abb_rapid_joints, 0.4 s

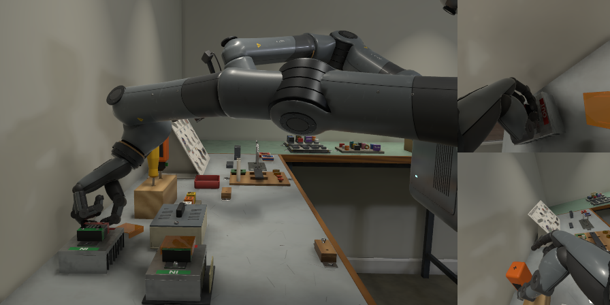R joints 120 77 -109 102 -124 78 -21, 665 -298 1090, 82 4 -58, 5 -100 0, 54, tips 17 -1 124, 28 94 125, 6 44 75, -13 40 66. L joints 101 14 -110 26 -90 72 -128, 742 57 897, -12 26 -96, -93 -37 1, 0, tips 17 -35 107, 25 -54 109, 6 -44 69, -13 -41 62. Torso joints 554. Base. Camera 413 770 1160, 11 -98 -15, -99 -11 1
T_ROB_R: MoveAbsJ [120.3,77.3,-109.2,102.4,-124.5,77.7,-21.5], vmax, fine, tool0;
T_ROB_R: g_MoveTo 53.6;
T_ROB_R: Set_thumb [16.7,-1.4,123.8];
T_ROB_R: Set_index [27.9,93.8,125.2];
T_ROB_R: Set_middle [5.6,43.6,74.9];
T_ROB_R: Set_ring [-13.1,40.0,66.4];
T_ROB_L: MoveAbsJ [100.9,13.5,-109.7,25.8,-90.4,72.1,-128.1], vmax, fine, tool0;
T_ROB_L: g_MoveTo 0.0;
T_ROB_L: Set_thumb [16.7,-34.9,107.3];
T_ROB_L: Set_index [24.5,-53.9,109.1];
T_ROB_L: Set_middle [5.6,-43.9,69.2];
T_ROB_L: Set_ring [-13.3,-40.9,61.8];
Set_torso [554.4];
Set_base [0.0,0.0,0.0];

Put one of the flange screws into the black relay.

T_ROB_R: g_MoveTo 54.0;
T_ROB_R: Set_thumb [16.7,-2.4,123.8];
T_ROB_R: Set_index [28.0,94.3,125.0];
T_ROB_R: Set_middle [5.6,43.5,74.6];
T_ROB_R: Set_ring [-13.1,40.7,66.1];
T_ROB_L: MoveAbsJ [101.0,13.8,-109.7,26.2,-90.4,72.1,-128.0], vmax, fine, tool0;
T_ROB_L: g_MoveTo 4.8;
T_ROB_L: Set_thumb [16.7,-29.3,107.4];
T_ROB_L: Set_index [25.6,-61.6,109.1];
T_ROB_L: Set_middle [5.6,-43.9,69.8];
T_ROB_L: Set_ring [-13.1,-40.9,62.0];
